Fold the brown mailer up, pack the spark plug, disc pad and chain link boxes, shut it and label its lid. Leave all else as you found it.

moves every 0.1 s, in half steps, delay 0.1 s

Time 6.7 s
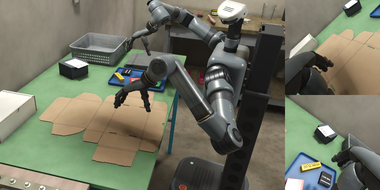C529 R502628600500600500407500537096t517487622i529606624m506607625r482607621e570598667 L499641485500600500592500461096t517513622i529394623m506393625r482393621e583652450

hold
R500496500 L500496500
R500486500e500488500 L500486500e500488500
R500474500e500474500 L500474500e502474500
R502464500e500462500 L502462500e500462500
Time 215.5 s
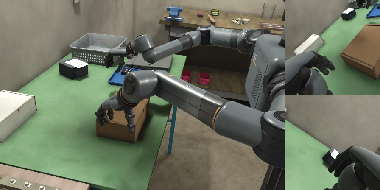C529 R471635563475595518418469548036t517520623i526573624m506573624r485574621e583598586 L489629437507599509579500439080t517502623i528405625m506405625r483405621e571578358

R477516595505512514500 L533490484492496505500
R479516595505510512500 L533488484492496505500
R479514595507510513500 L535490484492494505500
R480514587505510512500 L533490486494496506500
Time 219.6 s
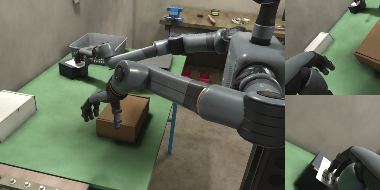C529 R424650601464589528429455554036t517520623i526573624m506573624r485574621e549607577 L477626436500600500582500443080t517502623i528405625m506405625r483405621e560568358

hold
hold
hold
R502498498t500502500i500498500m500498500r500497500
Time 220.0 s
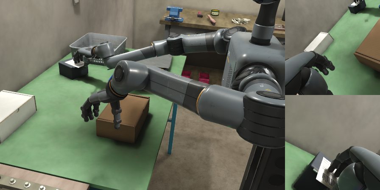C529 R423650602464589528429455554036t517520623i526573624m506573624r485574621e548608575 L477626436500600500582500443080t517502623i528405625m506405625r483405621e560568358

R502496496t500504500i500496500m500496500r500494500
R504494496t500504500i500496500
R506496498t500504500i500496500m500496500r501494500
R506496498t500503500i500496500m500496500r501494500
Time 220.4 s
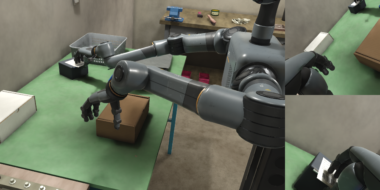C529 R423650601464589528429455554029t517524623i526569624m506569624r486568621e548607576 L477626436500600500582500443080t517502623i528405625m506405625r483405621e560568358

R504498496t500503500i500496500m500496500r501494500
R504498496t500503500i500496500m500496500r501494500
R504498496t500504500i500496500m500496500r501494500
R504498496i500496500m500496500r501494500
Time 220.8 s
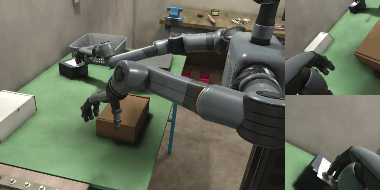C529 R424649600464589528429455554021t517527623i525565624m506564624r486561621e549607577 L477626436500600500582500443080t517502623i528405625m506405625r483405621e560568358

R504498496t500504500i500496500m500496500r501494500
R504498498t500504500i500496500m500496500r501494500
R504498498t500504500i500495500m500496500
R504498496t500504500i500495500m500496500r500499499
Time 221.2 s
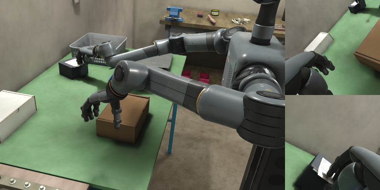C529 R425648600464589528429454554011t517532624i525559625m506559624r487555622e550607578 L477626436500600500582500443080t517502623i528405625m506405625r483405621e560568358

R504498496i500495500m500501500
R502488498500500502500t500499500
R500478500502500502500t500507498i500496499m500497499r500499499e503486508
R500464502504500502500t500508498i500497498e503480510
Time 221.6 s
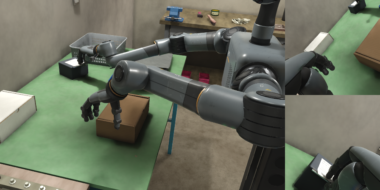C529 R426646599463588528430453554007t517533623i524555625m506559624r487554621e551606580 L477626436500600500582500443080t517502623i528405625m506405625r483405621e560568358

R500452502502500504500t501509498i500497498m500496499e503480512
R500438498502500504500t501507498i500497499m500497499e505474514
R502428498504500504500t501506498i500496499
R504428494504500504500t500506498i500496499m500498499
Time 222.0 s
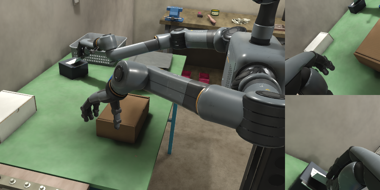C529 R425635599461587530431451553000t517540622i524553624m506556624r487553620e552602582 L477626436500600500582500443080t517502623i528405625m506405625r483405621e560568358

R509434493t500507498i500495498m500497499
R509436493502500502500t501508497i500494498
R508440495504500504500t501509497
R506464496t501510497i499493498m500496499
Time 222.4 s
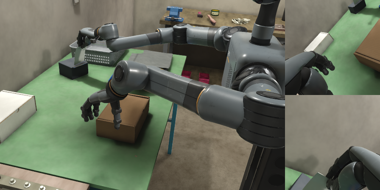C529 R427621598459585532432448552000t517541622i524553624m506555624r487553620e554597585 L477626436500600500582500443080t517502623i528405625m506405625r483405621e560568358

R502488498t501511496i499492497
Rt502512495i499491496m500495498r500499500
Rt503513495i499490496m500494498
Rm500493497
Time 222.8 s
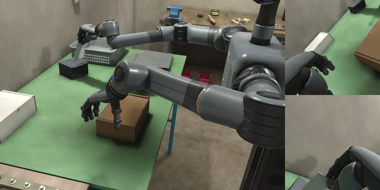C529 R428618598458585533433447552000t516542622i524553624m506555624r487553620e554595586 L477626436500600500582500443080t517502623i528405625m506405625r483405621e560568358

Rr500499500
R507500484500492500500t503514495i499490496
R521500457500476500500
R532500440500466500500e549488540
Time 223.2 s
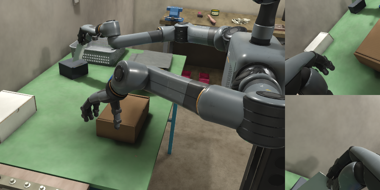C529 R429618593455585529429447546000t516542622i524552624m506555624r487552620e558595589 L476626436500600500582500443080t517502623i528405625m506405625r483405621e560568358

R537500434498464500500
R537500432498464500500
R535502432500462500500
R533502432500462500500
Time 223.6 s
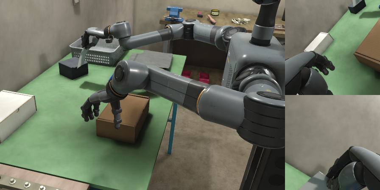C529 R437618578449584516419446525000t516542622i524553624m506555624r487552620e567593596 L477626436500600500582500443080t517502623i528405625m506405625r483405621e560568358

R533502434498462500500
R535500434498462500500
R535500434498464500500
R535500434498464502500e525480512
